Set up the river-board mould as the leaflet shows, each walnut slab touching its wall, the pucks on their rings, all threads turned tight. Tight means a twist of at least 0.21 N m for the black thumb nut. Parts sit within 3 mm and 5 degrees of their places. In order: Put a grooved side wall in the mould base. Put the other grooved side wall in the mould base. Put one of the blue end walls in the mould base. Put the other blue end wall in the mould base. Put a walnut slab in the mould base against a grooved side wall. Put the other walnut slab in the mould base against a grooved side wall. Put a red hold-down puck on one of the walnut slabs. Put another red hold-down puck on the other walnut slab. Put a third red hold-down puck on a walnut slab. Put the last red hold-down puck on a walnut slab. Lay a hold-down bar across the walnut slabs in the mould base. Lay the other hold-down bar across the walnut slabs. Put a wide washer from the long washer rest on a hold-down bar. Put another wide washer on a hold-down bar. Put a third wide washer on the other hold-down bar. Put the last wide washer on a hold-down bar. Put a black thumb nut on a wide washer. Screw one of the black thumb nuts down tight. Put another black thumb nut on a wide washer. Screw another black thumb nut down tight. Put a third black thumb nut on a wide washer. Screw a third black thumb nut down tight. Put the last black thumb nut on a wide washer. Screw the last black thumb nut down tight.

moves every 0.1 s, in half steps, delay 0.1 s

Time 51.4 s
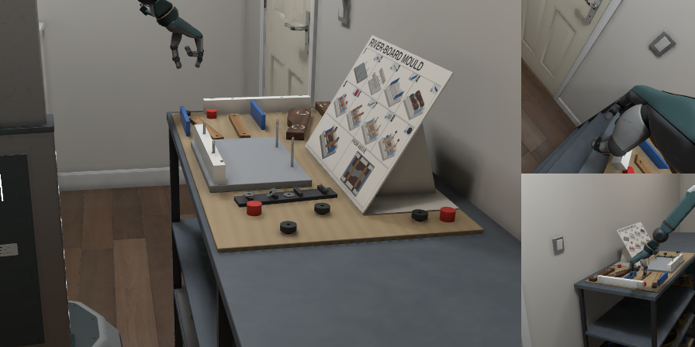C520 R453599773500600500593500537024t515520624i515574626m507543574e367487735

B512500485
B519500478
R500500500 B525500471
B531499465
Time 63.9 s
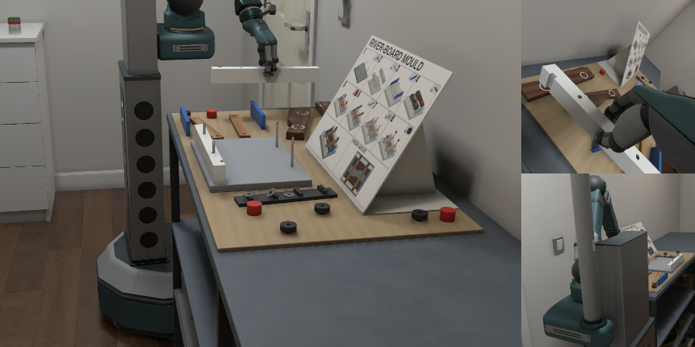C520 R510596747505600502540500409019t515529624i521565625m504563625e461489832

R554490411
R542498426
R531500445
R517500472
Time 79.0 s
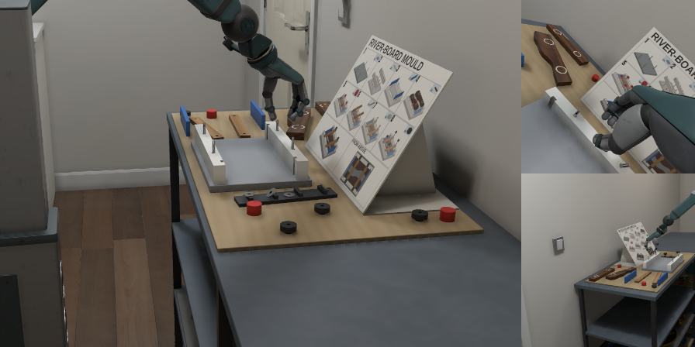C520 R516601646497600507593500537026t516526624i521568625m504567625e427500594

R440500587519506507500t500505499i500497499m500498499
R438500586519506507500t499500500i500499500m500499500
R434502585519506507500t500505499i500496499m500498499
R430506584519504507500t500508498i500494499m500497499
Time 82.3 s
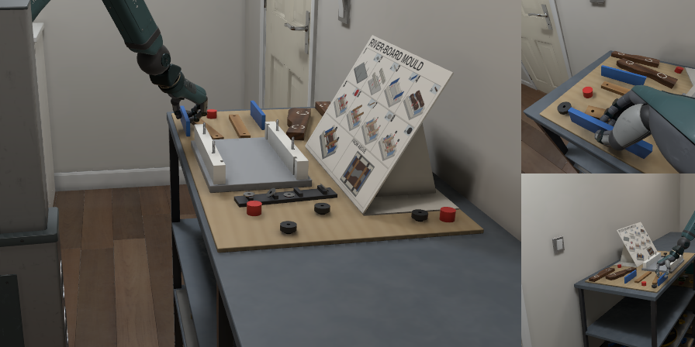C520 R457620708475582552595511528013t516532624i521561625m504560625e413508622

Rt499503501i500495500m500494500
Rt500499500i500498500m500499499
Rt500505498i500497498m500498498
Rt501511496i500495498m500497498
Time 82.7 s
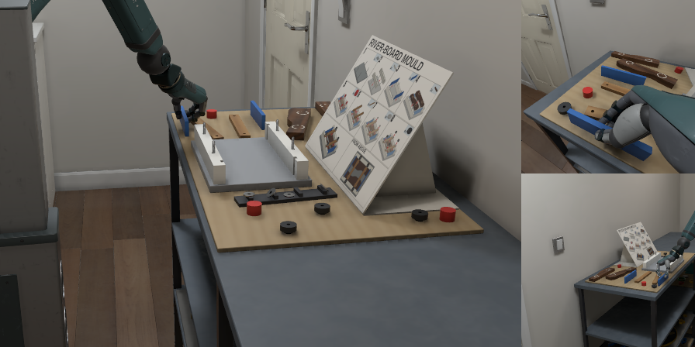C520 R457620708475582552595511528008t515533625i521556626m504555626e413508622

Rt501515495i500493497m500496498
Rt501513496
Ri499492497m501495498
hold
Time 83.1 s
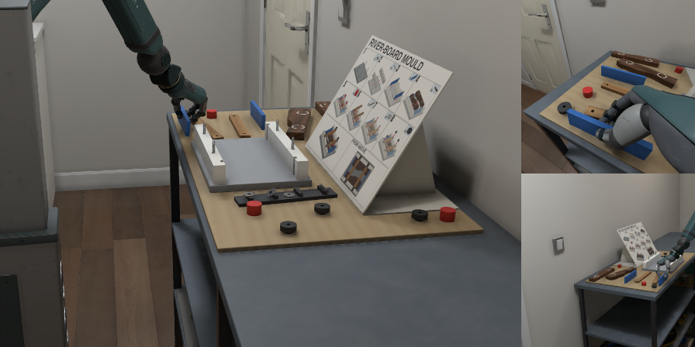C520 R457620708475582552595511528005t516535624i522556625m504555625e413508622

hold
R501482498
R504466495
R521458482500504500500
R539460467500510500500
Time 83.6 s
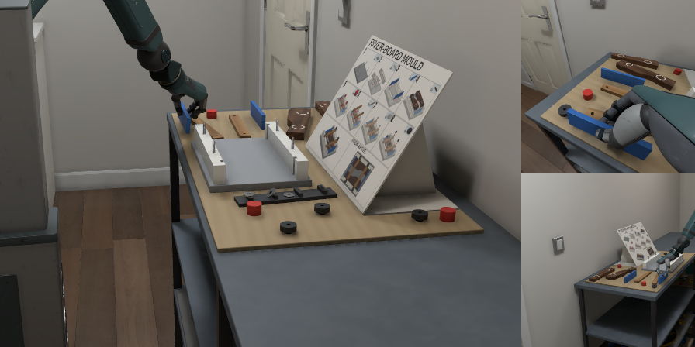C520 R457618708475582552595511528005t516535624i521555625m505555625e412506621

R558462450500514500500
R568460439500516500500
R573458432500518500500
R572458428500518500500
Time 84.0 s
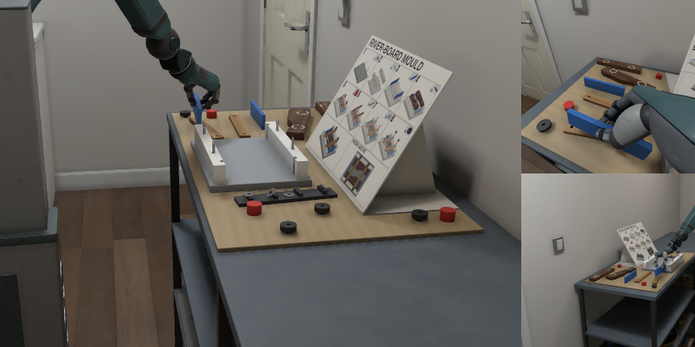C520 R468608699480582554597511519005t516535624i521555625m505555625e413501613

R571460425500518500500
R568460422500518500500
R567464418498518499500
R564468414498518499500
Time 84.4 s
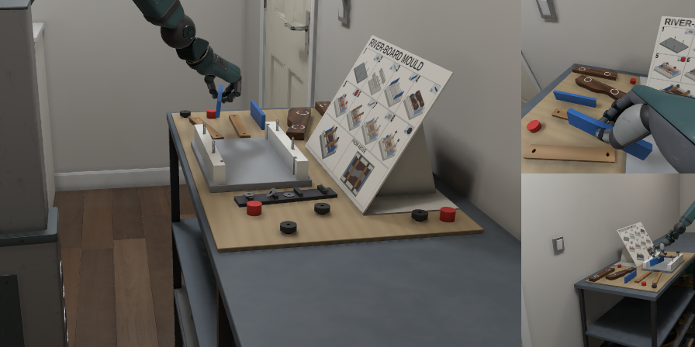C520 R482600684487582556599511506005t516535624i521555625m505555625e414496604

R563474412500520500500
R560480409500520500500
R557488405500520500500
R553494404500520500500
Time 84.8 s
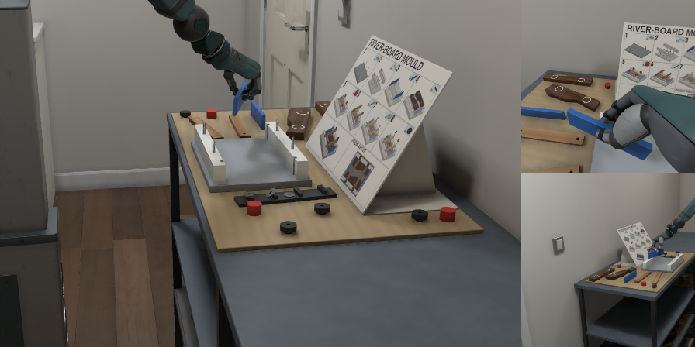C520 R495594666495582557599511492005t516535624i521555625m505555625e415492596

R550498401500520500500
R546498400498520499500
R543498396498520499500
R540500399500520500500
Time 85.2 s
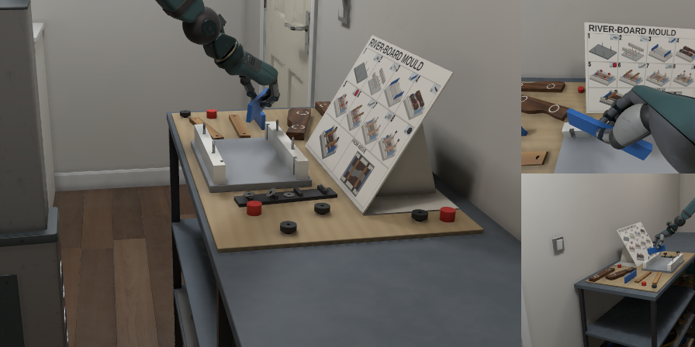C520 R506594647504582557597511478005t516535624i521555625m505555625e416491589

R530502415500516500500
R520500437500512500500
R510500465
hold
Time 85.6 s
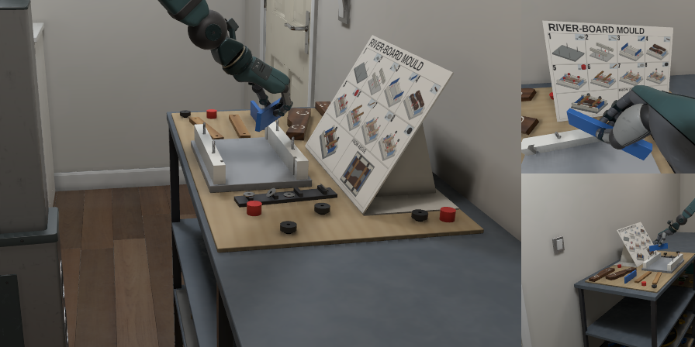C520 R512594630510582556594511467005t516535624i521555625m505555625e417490584

R501500496
R501498498500500500500
hold
hold
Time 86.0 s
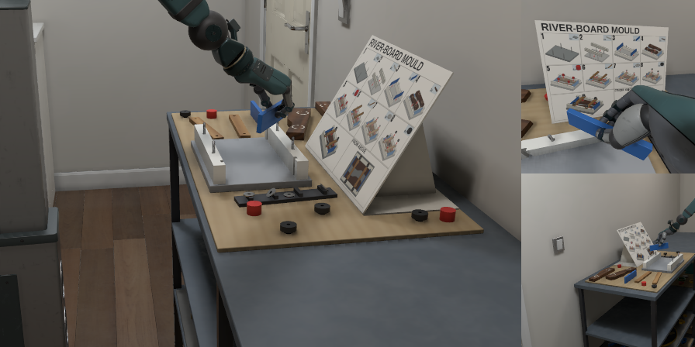C520 R513594628511582556593511466005t516535624i521555625m505555625e417490583

R500500500 B503500502
B512500507
B525500515
B538501522
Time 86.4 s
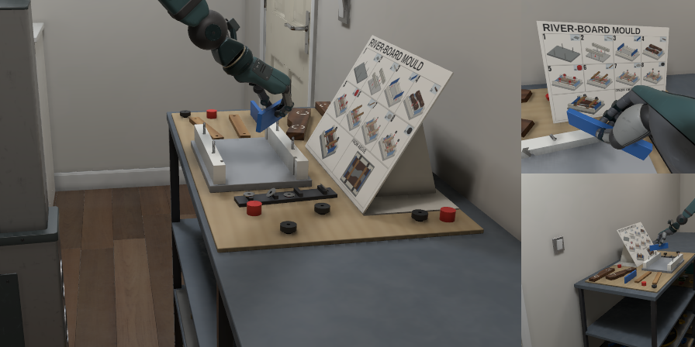C520 R512593630511582556594511466005t516535624i521555625m505555625e417490585

R498500506 B550501529
B558502533
B564502537
B566502539
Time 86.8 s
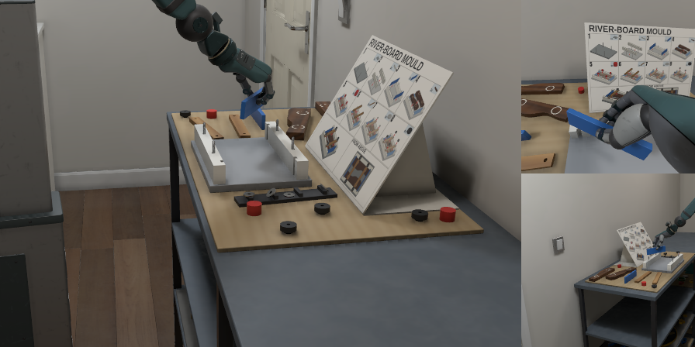C520 R500593659506582557596511474005t516535624i521555625m505555625e409490606

B566502538
B562502537
B556502533
B548501527
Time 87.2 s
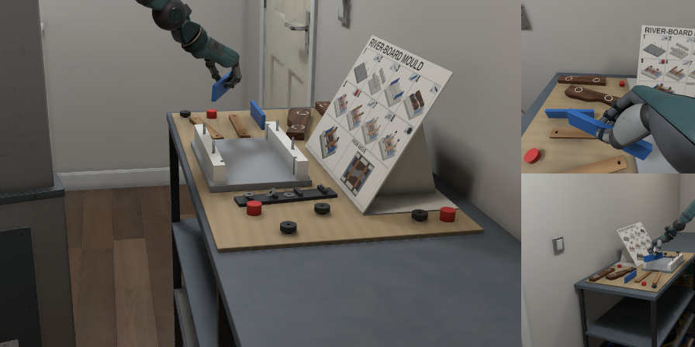C520 R480594697500582557598511485005t516535624i521555625m505555625e395490634

B537501520
B523501513
R502500497 B510500506
B504500496
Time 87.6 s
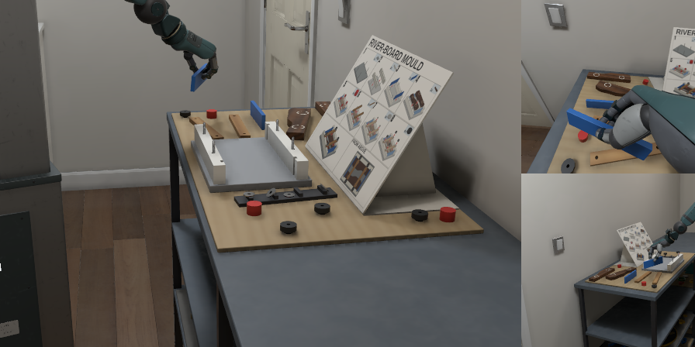C520 R466594719496582557599511491005t516535624i521555625m505555625e386490651

B506500487
B511500477
R498500503 B516500467
Rt502512497 B521500458
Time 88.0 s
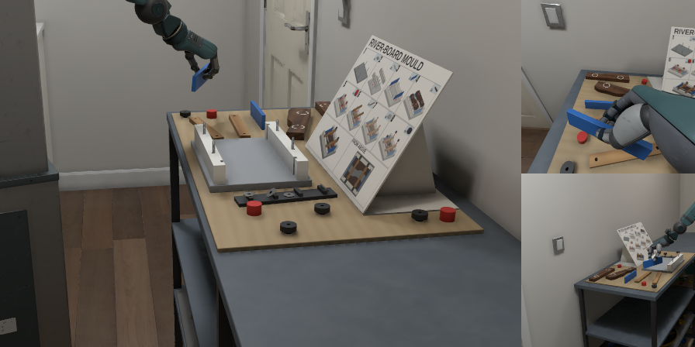C520 R468594718498582557599511488005t516535624i521555625m505555625e386490652

R501500498 B526499449
R500500500 B530499441
B533498434
R501498498 B536498429
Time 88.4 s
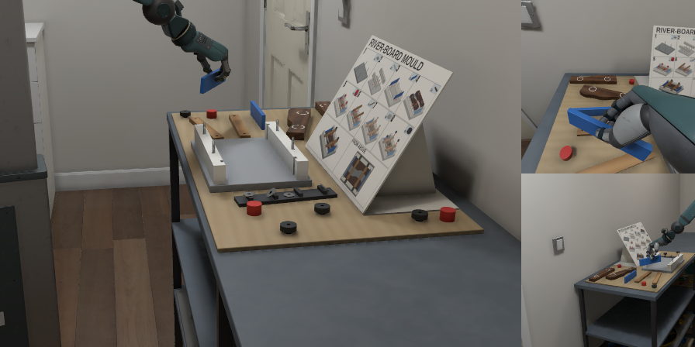C520 R477594711506582557596511474005t516535624i521556625m505555625e386490657

B539497423
R500500500 B541497419
B542497416
B543497415
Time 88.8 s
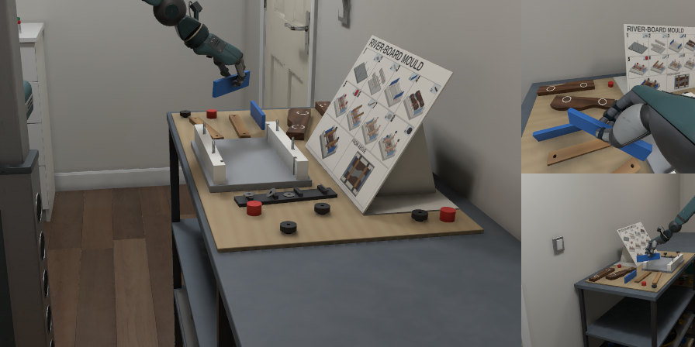C520 R489593697518582554588511454005t516535624i521556625m505555625e389490665

B544496413
R500500498 B544496413
B543496416
B542497420
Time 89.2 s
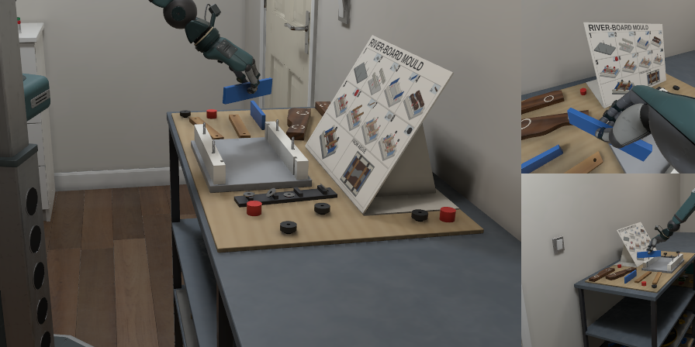C520 R499594679531582548574511434005t516535624i521556625m505555625e394490672

B540497423
R500500500500500500500 B538497427
B535497432
R500500500 B531498441
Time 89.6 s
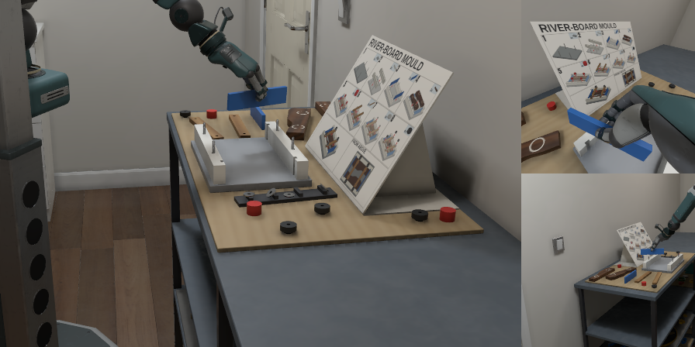C520 R504594661541582540557511419005t516535624i521556625m505555625e400490678

B527498448
R500498500 B523498456
B519499463
B514499474
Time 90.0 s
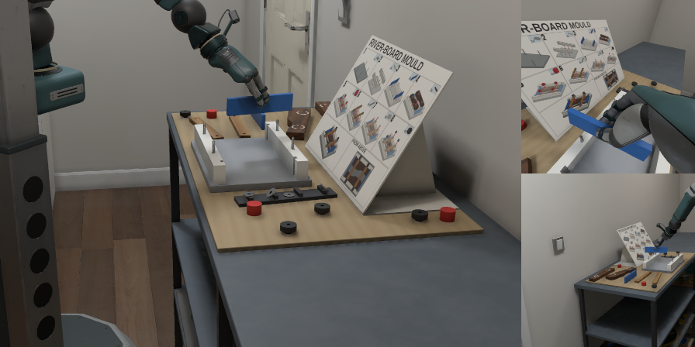C520 R505594648547582533544511411005t516535624i521556625m505555625e405490681

R500500500 B510499482
B505499491
R499500503
hold
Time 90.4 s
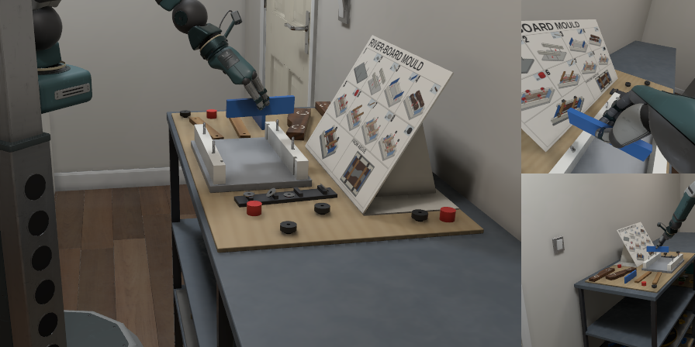C520 R505594644549582530539511408005t516535624i521556625m505555625e407490683

hold
hold
R504500473497502499500 B500500500
R504500442496504500500
